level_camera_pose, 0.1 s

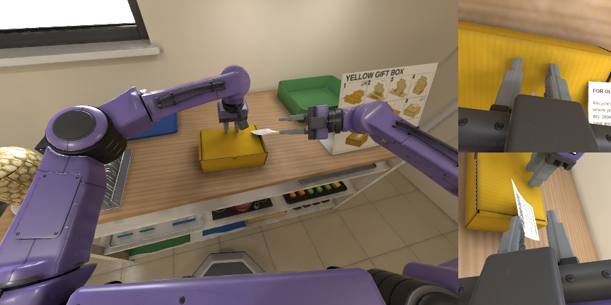R 180 332 389, -85 40 34, -9 -74 66, 30. L 8 397 446, -3 98 20, 99 0 15, 30. Base. Head -3 50. Camera 495, 0 77 64, 100 0 0
R545583347415540534491426566030 L502599361497598520599500515030 B500500500 E500500

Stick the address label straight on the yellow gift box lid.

R548581349415540534491426566030 L503602357497598520599500515030
